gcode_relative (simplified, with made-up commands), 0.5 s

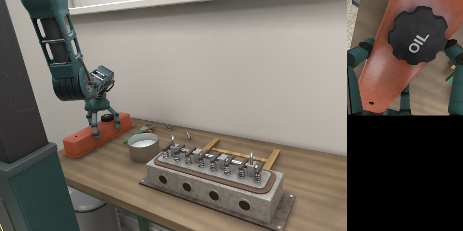R 359 207 47, 0 0 -100, -8 -100 0, 106, tips 0 -61 155, 53 31 154, -53 31 153. Base. Camera -377 -603 498, 79 49 -37, 49 -87 -10

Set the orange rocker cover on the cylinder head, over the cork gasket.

G91 G1 X-0.4 Y0.6 Z51.1 A0.0 B0.0 C0.0 S91.3
